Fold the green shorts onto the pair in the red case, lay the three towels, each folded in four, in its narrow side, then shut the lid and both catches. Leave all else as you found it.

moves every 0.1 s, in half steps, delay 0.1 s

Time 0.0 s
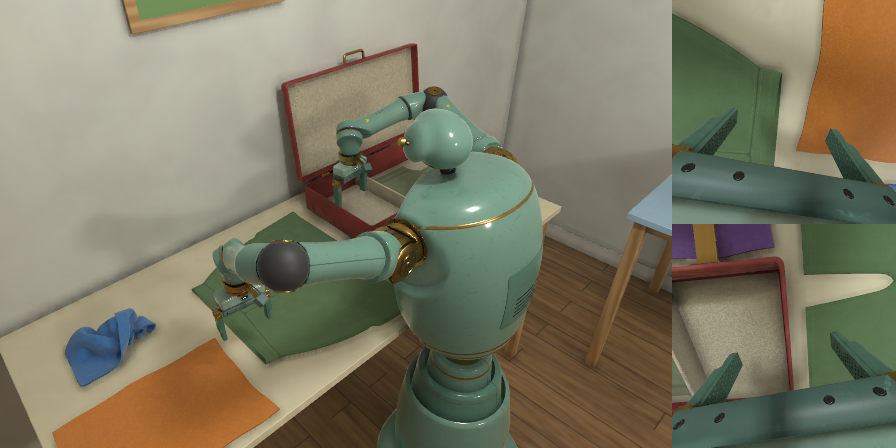C535 R503717599500600499433499425110e569650627 L435730475500600501418501443110e472640422

hold
Le500514490
Le499538476
Le499552470
Le499554472
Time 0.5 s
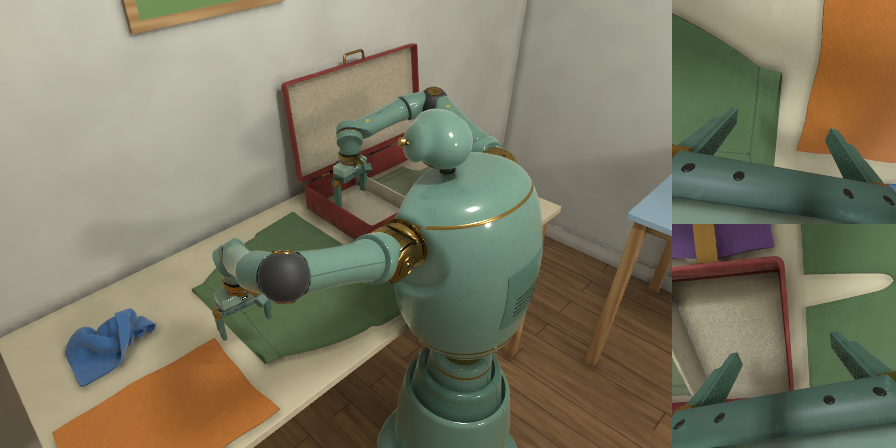C535 R503717599500600499433499425110e569650627 L435730475500600501417501444110e472644420

Le499554476
Le499550480
Le499546486
Le498540490
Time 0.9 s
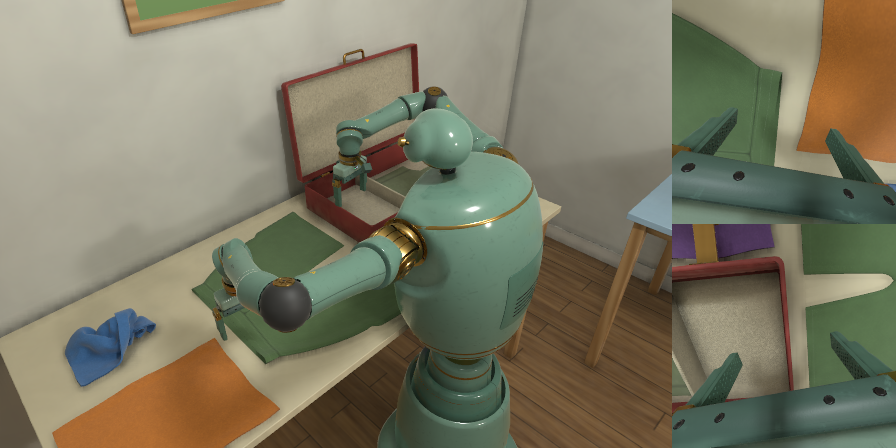C535 R503717599500600499433499425110e569650627 L435730474500600501417501444110e472656414

Le498538492
Le500532492
R502498500 L502498500e498524498
R512482503 L498486496e504508494
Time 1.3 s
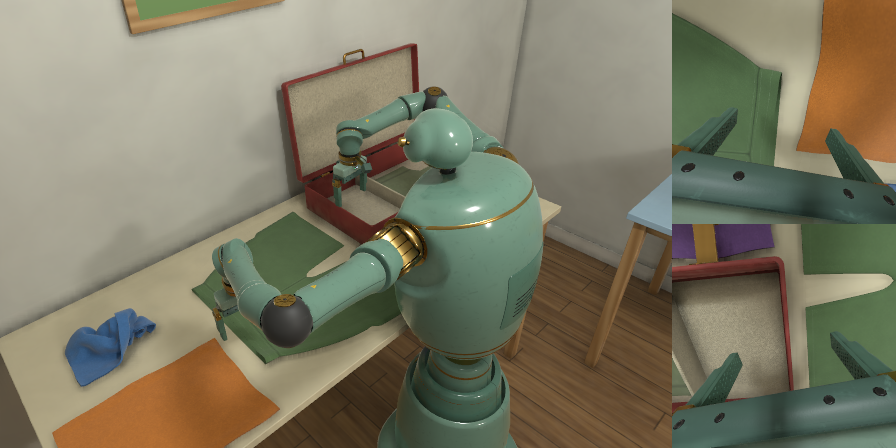C535 R503717599500600499433499425110e569650627 L435730474500600501418501443110e472664412

R522464507 L497470488e510490493
R532450510 L495456482e512484493
R537442512 L493450478e514486491
R543440514 L491446476e514482493
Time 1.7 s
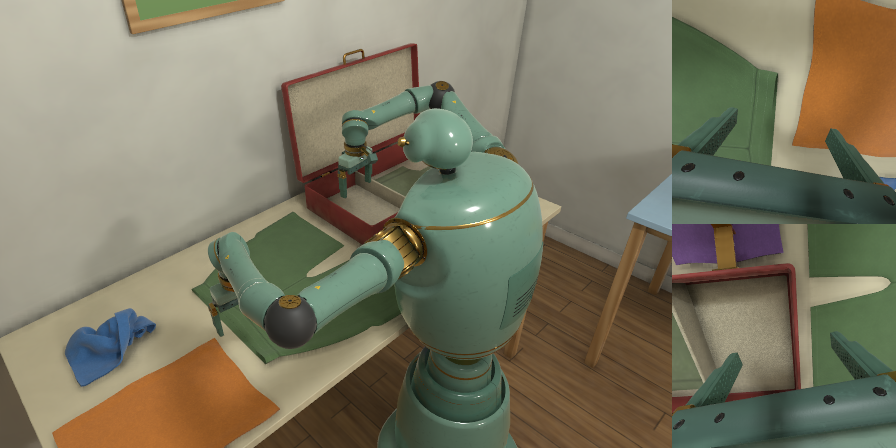C535 R508709601499600500433499425110e574646628 L434723472500600501417501444110e473663411

R549440514 L491440476
R559440517500506500500 L489434473
R565440517500510500500 L490430469
R571442518502514500500 L490428469498500500500
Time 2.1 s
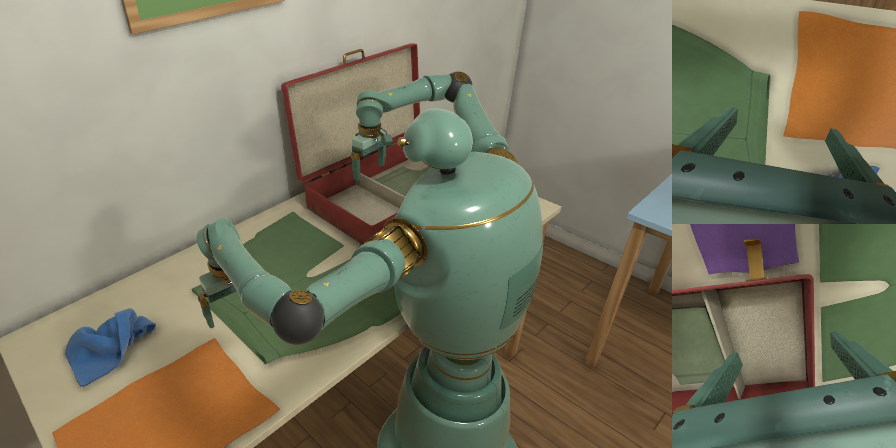C535 R520696605499600500431499427110e587640629 L432709466500600501417501444110e477658409

R575444518502516500500 L490428469e508482500
R579446518502516500500 L488428469
R581450516502516498500 L488428469
R581456516502516498500 L490432469
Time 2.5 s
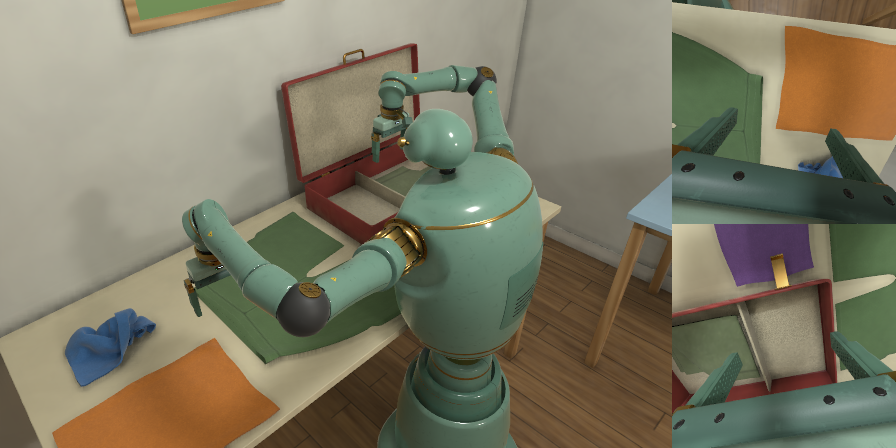C535 R536683609497600502424499435110e605637630 L430693459500600501417500444110e480653409

R579462514502516500500 L491436474
R576470512502514500500e566516493 L491444478
R572474512502512498500e558524497 L491448478
R562478511500510498500e548526496 L493456480498498500500e519450515
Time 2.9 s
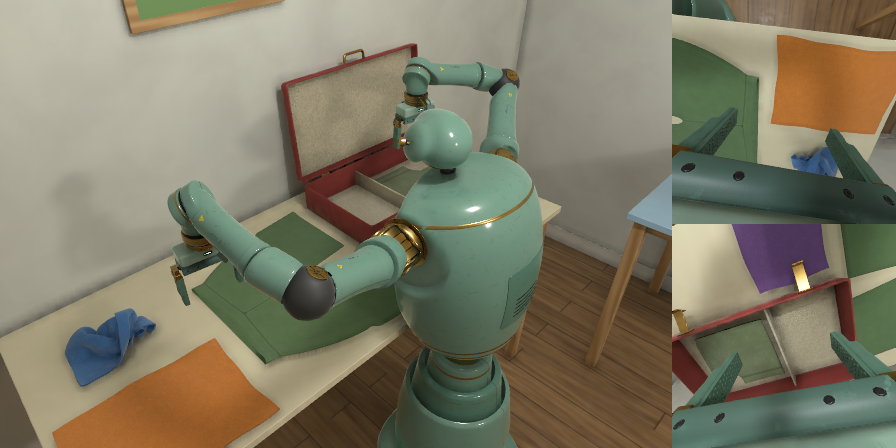C535 R554676612497600504417499444110e622639628 L428679453500600501417500444110e482645410

R552484509500508500500e538524498 L493466482e525440519
R532492506e522516499 L495480490498500502500e519460513
R512496501500502498500
hold
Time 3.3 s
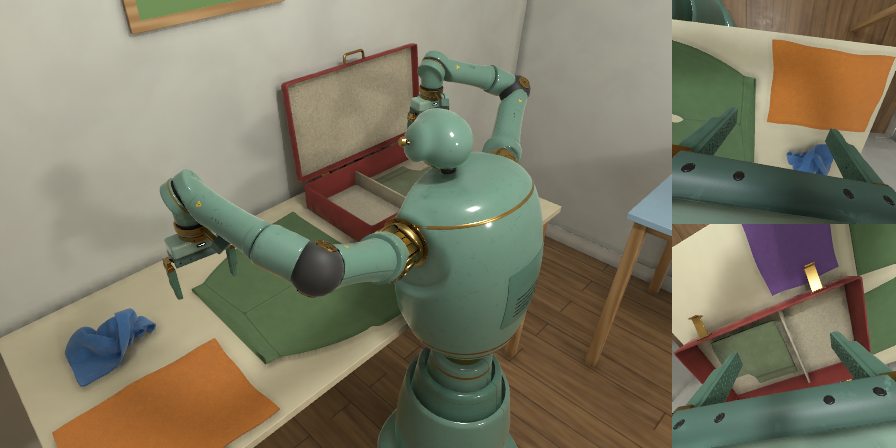C535 R563673614496600504415499448110e630644628 L427673450499600499417499444110e486635414

R498500500
L502498500
hold
hold
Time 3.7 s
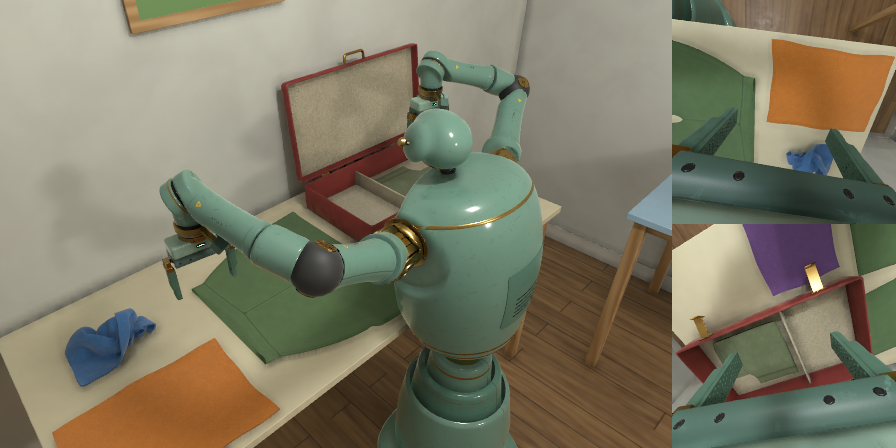C535 R563673614497600504414500448110e630644628 L426673450499600499417499443110e486635414

R502498500
hold
hold
hold
hold
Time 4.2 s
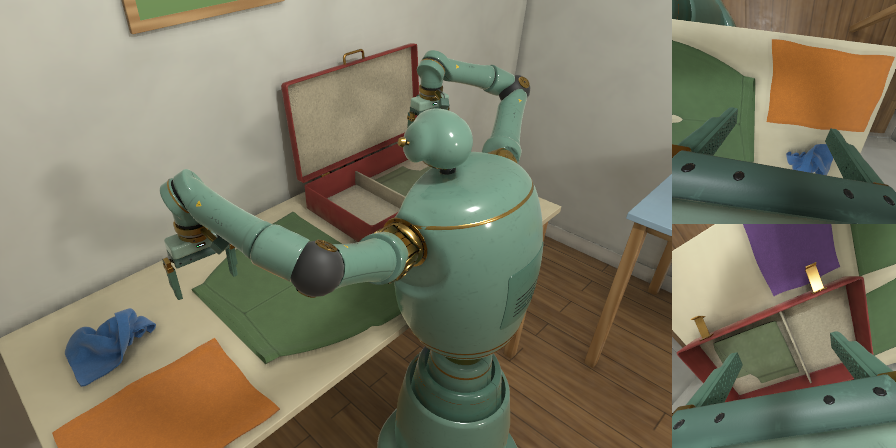C535 R563673614497600504414500448110e630644628 L426673450499600499418499443110e486635414

B500506500
B501517500
R496498496502500500500 B502529500
B503539500
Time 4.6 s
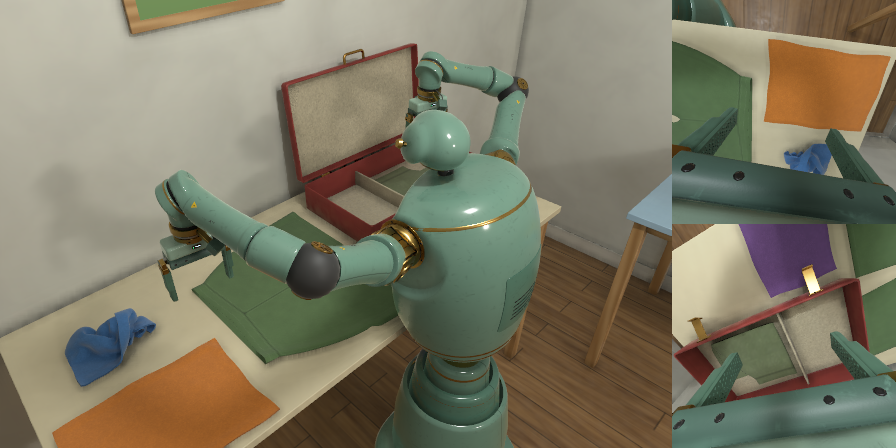C535 R560673611497600504414499448110e628644625 L423673447499600499418499443110e484635411

B504544500
B504546500
B503544500
B503538500
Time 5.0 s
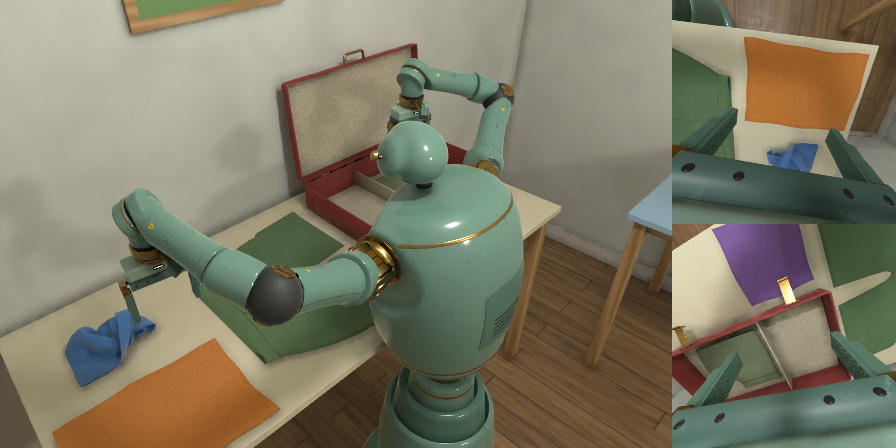C535 R545673597497600504414500448110e614644612 L408673433499600499418499443110e470635399

B502529500
B501517500
hold
hold
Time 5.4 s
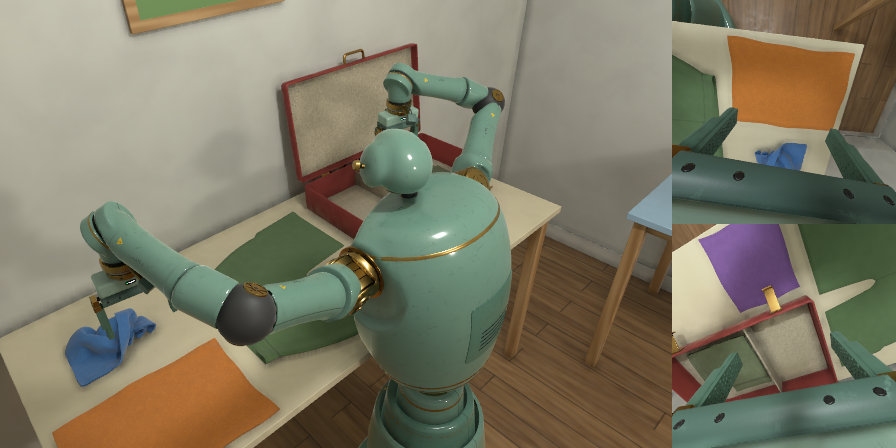C535 R537673589497600505414500448110e605644603 L401674426500600500418499443110e461635390

hold
hold
hold
L500502500
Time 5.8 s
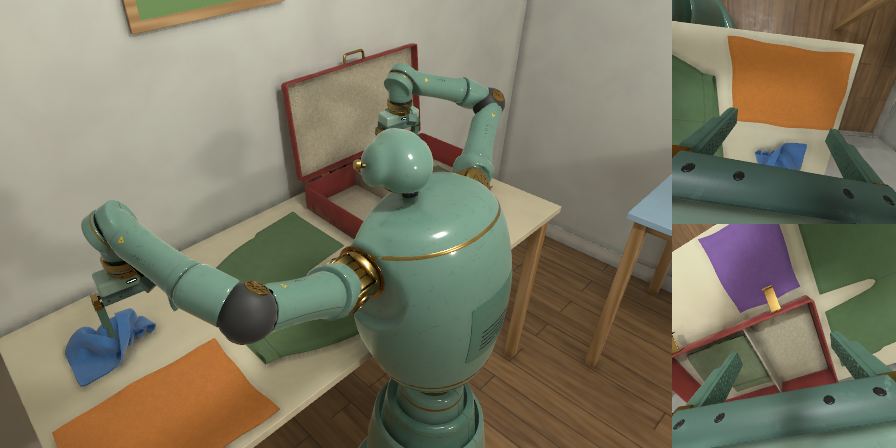C535 R537673589497600504414500448110e605644603 L401673426499600499418499443110e461635390

L496510498502496498500
L488526495506492498500
L480542495510490497500e483542485
L476556499512486495500e473558485
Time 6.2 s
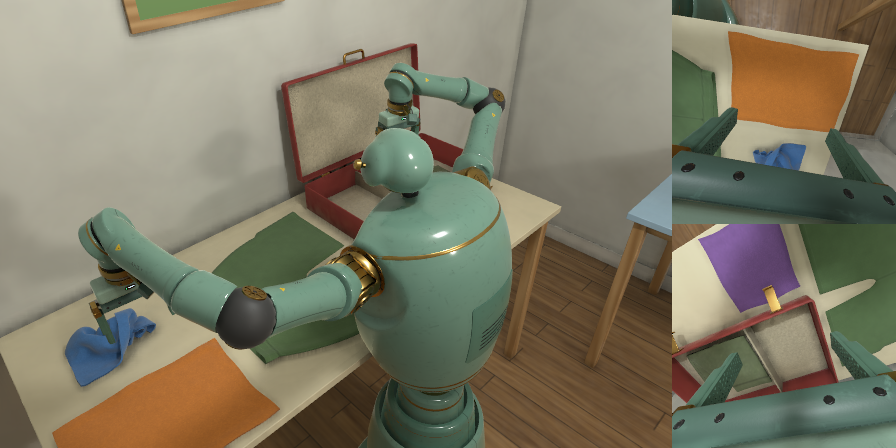C535 R538673590497600504414500448110e605644603 L399677425500600503420502440110e460637389

L472570505512484493500e467568488
L469584514514484491500e460578494
L466596530514482491500e454584504
L465604550513484489500e449592516
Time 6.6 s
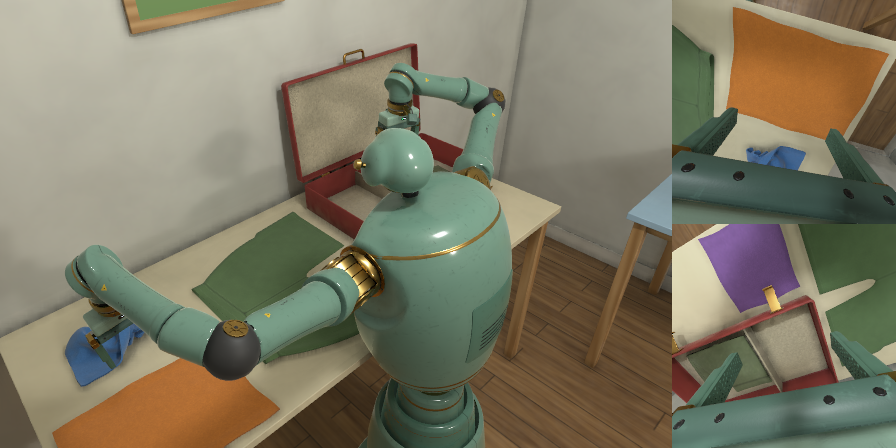C535 R538673590497600504414500448110e605644603 L393694428506599514428514432110e453652386

L468606571511486489500e444594529
L471610595509488488500
L476602617504492490500e439588565
L485592635502496492500e440578581
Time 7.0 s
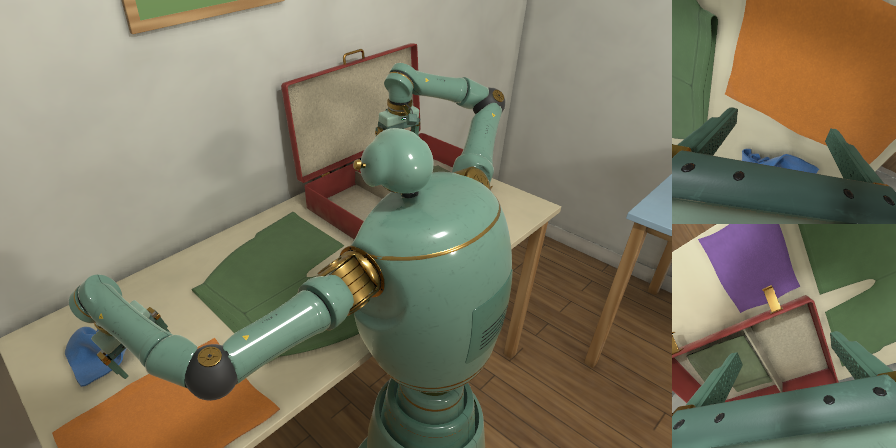C535 R538673589497600504414500448110e605644603 L385718445514596522438526426110e440673393

L492578656500500496500e441562597
L500562664498504500500e449550608
L508542667496506506500e456536616
L516528667493508512500e464522620
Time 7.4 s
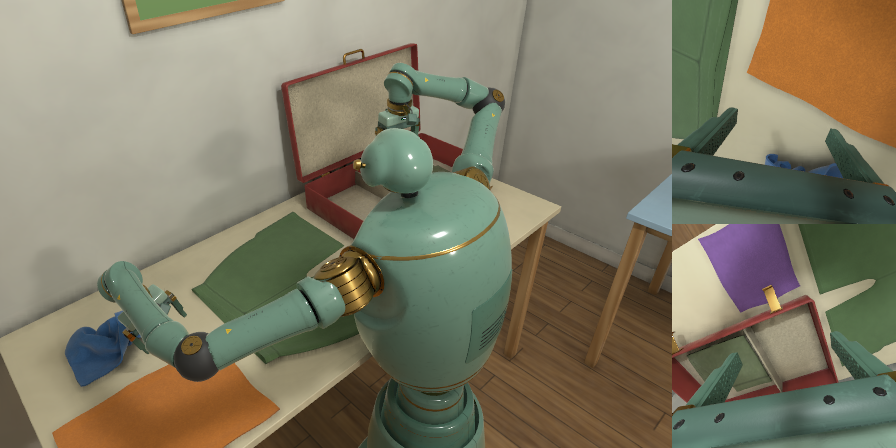C535 R537673590497600504414500448110e605644603 L384734479518596521438528427110e427688414

L520512661493508516500e472506621
L522498653495508518500e482496615
L525488637495508522500e491488606
L526482619495508522500e497480596
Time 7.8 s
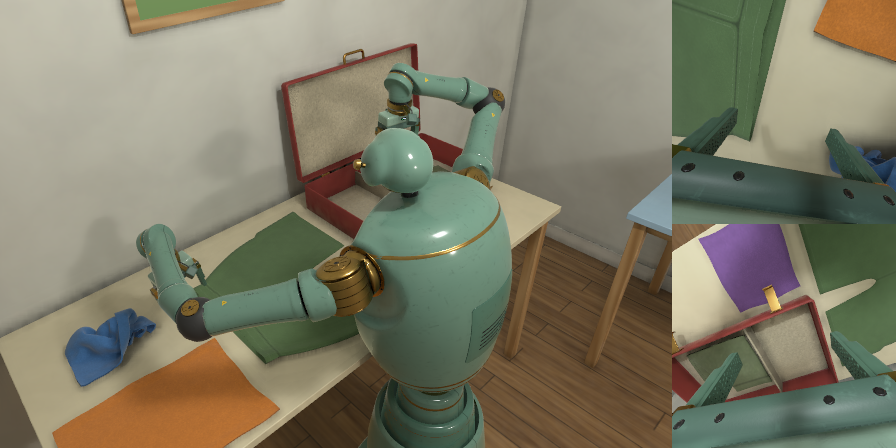C535 R537673590497600504414500448110e605643603 L388736514508599514431516430110e420690441

L525478601497508520500e504482580
L522478581499506520500e505482562
L519480563499504516500e508484546
L514484545501504512500e504484534
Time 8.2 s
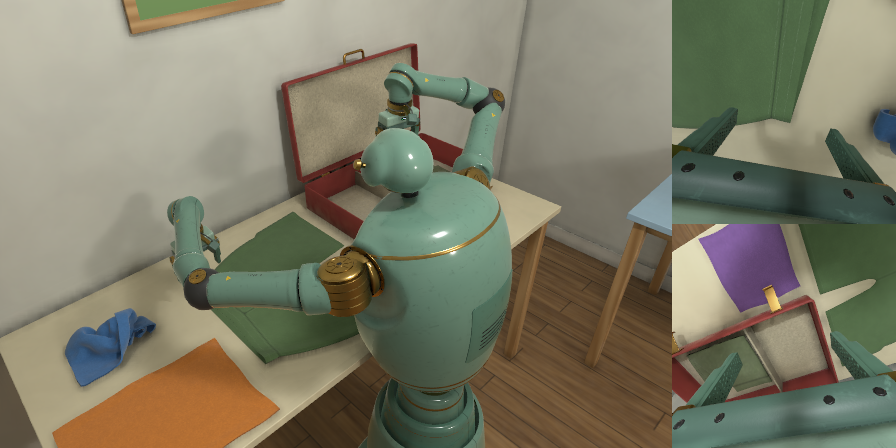C535 R538673590497600504414500448110e605644603 L393732535494599511426503433110e421686460

L507492524e503492518
L504496508500502502500
hold
hold
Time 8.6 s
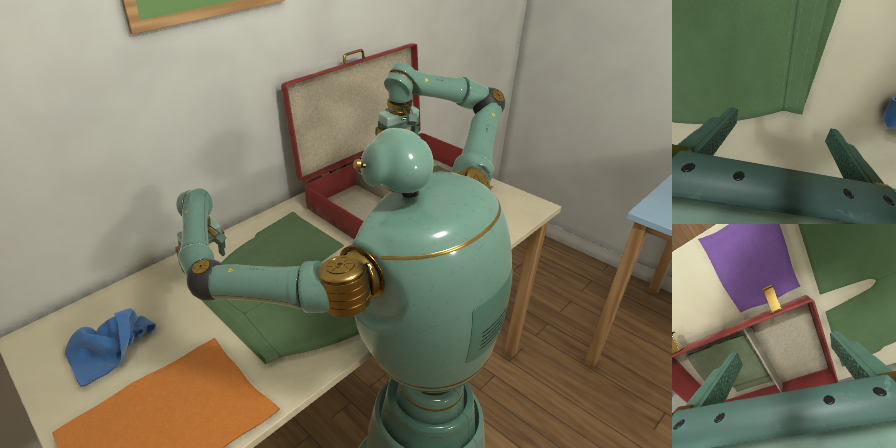C535 R537673590497600504414500448110e605644603 L394730540491599511425500434110e422684465

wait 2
R492502500500506500500
R482504501500514502497 L500500500500500500497
R476506501502518502500
R474506501502520502496 L500500500500500500495
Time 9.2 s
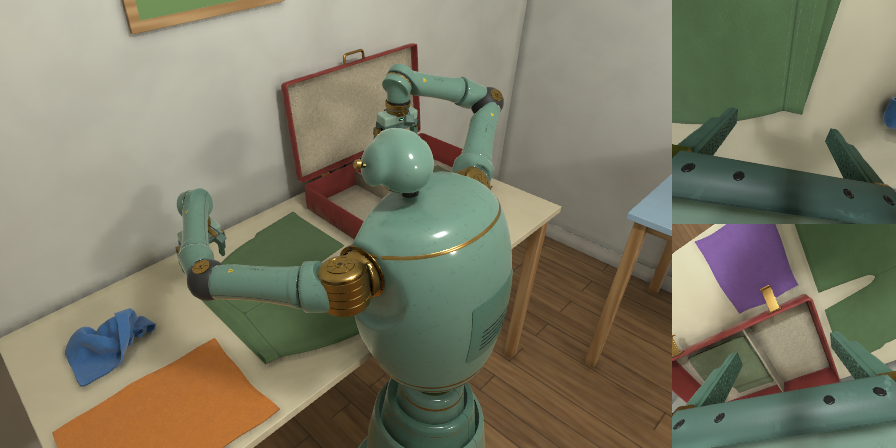C535 R536673590497600504412499453110e603643604 L394730540491599511425500434110e422684465

R474506501500520504500
R472508503500520504500
R470510503502522502500
R468508502502524504496 L500498500500500500496
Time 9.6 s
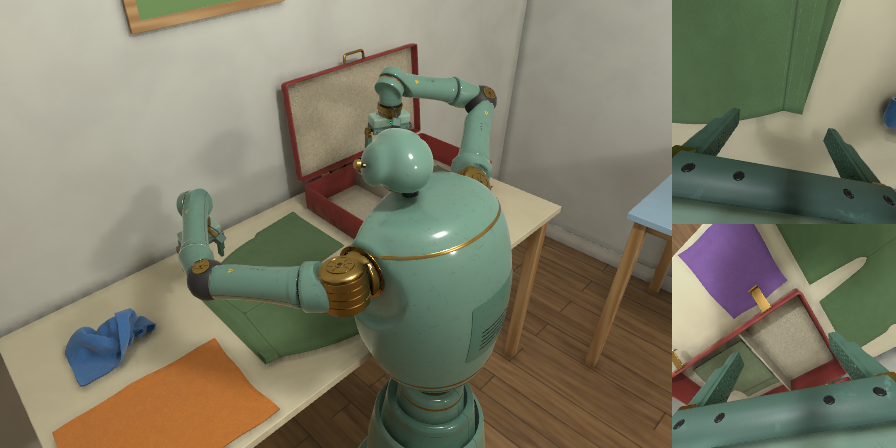C535 R529675590496600505406498467106e599642605 L394731540490599511425500434105e422684465

R468508502502524504500
R468510504502526504497
R464512504500528506500
R464514504500528506500 L502500498500500500495
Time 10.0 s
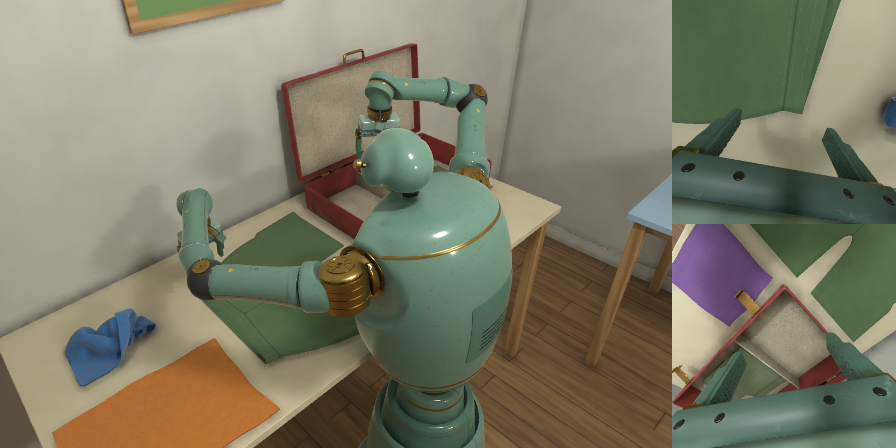C535 R522677591495600508401496486099e592641606 L394730540490599511425500434101e422683465

R462514504502528504500
R462512504502530504495 L500500500500500500497
R460514506500532506500
R460516508500532508500 L500498500500500500497
